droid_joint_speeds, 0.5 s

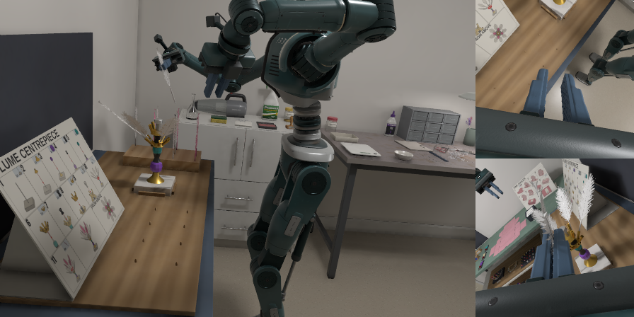R joints 49 37 -36 91 117 -63 -31, 519 -72 395, 9 97 -21, 90 -17 -40, 1. L joints 34 118 -42 95 -33 78 98, 325 490 408, 24 -51 -83, -90 -44 1, 18. Torso joints 490. Base. Camera 318 1445 548, -7 -95 -30, -99 4 11

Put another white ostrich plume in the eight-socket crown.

[0.24, -0.64, -0.28, -0.81, -0.14, 0.25, 0.29, 1.00, 0.00, 0.00, 0.00, 0.00, 0.00, 0.00, 0.00, 0.84, 0.001, 0.000, 0.000, 0.000]
